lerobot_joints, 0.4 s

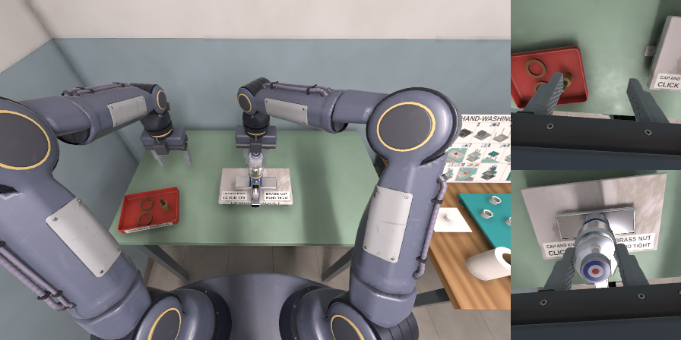R joints -21 41 15 80 -27 73 46, 481 -2 188, 0 0 -100, -2 -100 0, 47. L joints -12 24 -15 91 -15 66 5, 480 254 182, 0 0 -100, -1 -100 0, 76. Torso joints 504. Base. Head 0 52. Camera 48 1 690, 61 0 -79, 0 -100 0
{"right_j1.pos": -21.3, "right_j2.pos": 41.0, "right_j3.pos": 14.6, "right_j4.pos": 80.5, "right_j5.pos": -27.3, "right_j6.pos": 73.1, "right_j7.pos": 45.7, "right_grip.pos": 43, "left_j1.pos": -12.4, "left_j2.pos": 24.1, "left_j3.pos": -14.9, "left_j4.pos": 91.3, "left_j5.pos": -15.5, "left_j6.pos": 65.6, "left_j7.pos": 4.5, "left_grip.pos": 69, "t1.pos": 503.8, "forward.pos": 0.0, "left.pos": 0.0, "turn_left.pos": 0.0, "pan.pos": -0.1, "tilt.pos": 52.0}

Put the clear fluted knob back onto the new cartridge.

{"right_j1.pos": -21.0, "right_j2.pos": 41.8, "right_j3.pos": 14.2, "right_j4.pos": 81.5, "right_j5.pos": -27.7, "right_j6.pos": 71.1, "right_j7.pos": 45.9, "right_grip.pos": 34, "left_j1.pos": -12.4, "left_j2.pos": 24.2, "left_j3.pos": -14.9, "left_j4.pos": 91.1, "left_j5.pos": -15.5, "left_j6.pos": 65.7, "left_j7.pos": 4.5, "left_grip.pos": 69, "t1.pos": 503.5, "forward.pos": 0.0, "left.pos": -0.1, "turn_left.pos": 0.0, "pan.pos": -0.2, "tilt.pos": 51.9}
